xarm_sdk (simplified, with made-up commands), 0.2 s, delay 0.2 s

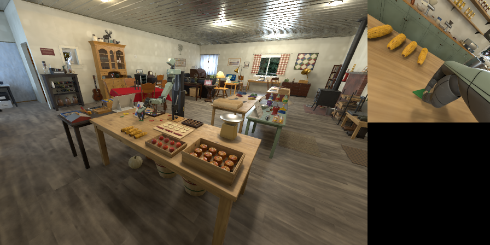R 844 133 78, 2 -1 -100, 97 -25 2, 0, tips 19 44 149, 22 70 150, 8 53 82, -13 48 73. Base. Camera 1933 1595 756, -76 -53 -38, -59 81 3
arm.set_servo_cartesian([843.9, 133.4, 78.1, 178.8, 0.1, 75.8])
arm.set_gripper_position(0)
arm.move_thumb(19.4, 43.6, 149.2)
arm.move_index(21.6, 70.1, 150.1)
arm.move_middle(8.1, 52.8, 81.5)
arm.move_ring(-13.0, 48.4, 72.9)
base.move(0.0, 0.0, 0.0)

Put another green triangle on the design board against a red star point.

arm.set_servo_cartesian([771.0, 123.1, 86.4, 179.2, 0.3, 77.7])
arm.move_thumb(20.3, 49.4, 147.3)
arm.move_index(22.5, 65.2, 148.7)
arm.move_middle(8.1, 52.9, 80.5)
arm.move_ring(-13.0, 49.4, 71.8)
